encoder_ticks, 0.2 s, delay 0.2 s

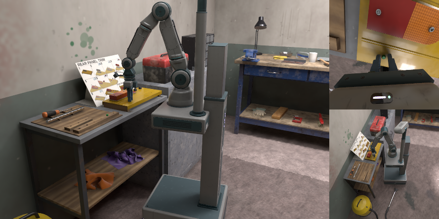R joints -12 11 -4 140 2 29 -1, 367 49 907, 0 0 -100, 15 -99 0, 21. Torso joints 504. Base. Camera -361 1606 1433, 29 -90 -33, -95 -31 0
1907,2176,2007,3644,2067,2374,2036,21,504,0,0,2048

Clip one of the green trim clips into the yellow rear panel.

1908,2157,2005,3638,2064,2400,2037,21,504,0,0,2048
